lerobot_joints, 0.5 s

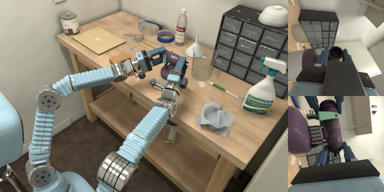R joints -41 27 -30 78 -18 -28 95, 719 -45 181, 88 34 34, -36 0 93, 44. L joints -10 24 10 75 -48 -20 108, 719 67 180, 83 -48 28, -32 1 95, 46. Torso joints 242. Camera 40 -485 731, 52 52 -68, 71 -71 0
{"right_j1.pos": -41.4, "right_j2.pos": 27.4, "right_j3.pos": -29.6, "right_j4.pos": 78.1, "right_j5.pos": -18.1, "right_j6.pos": -28.0, "right_j7.pos": 95.1, "right_grip.pos": 47, "left_j1.pos": -9.7, "left_j2.pos": 24.0, "left_j3.pos": 9.7, "left_j4.pos": 74.9, "left_j5.pos": -48.2, "left_j6.pos": -20.3, "left_j7.pos": 107.9, "left_grip.pos": 49, "t1.pos": 242.1}

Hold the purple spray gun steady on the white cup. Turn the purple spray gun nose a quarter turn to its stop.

{"right_j1.pos": -40.1, "right_j2.pos": 30.2, "right_j3.pos": -30.7, "right_j4.pos": 79.0, "right_j5.pos": -17.3, "right_j6.pos": -40.4, "right_j7.pos": 92.6, "right_grip.pos": 39, "left_j1.pos": -9.7, "left_j2.pos": 23.9, "left_j3.pos": 9.8, "left_j4.pos": 74.9, "left_j5.pos": -48.6, "left_j6.pos": -19.9, "left_j7.pos": 108.1, "left_grip.pos": 42, "t1.pos": 242.0}
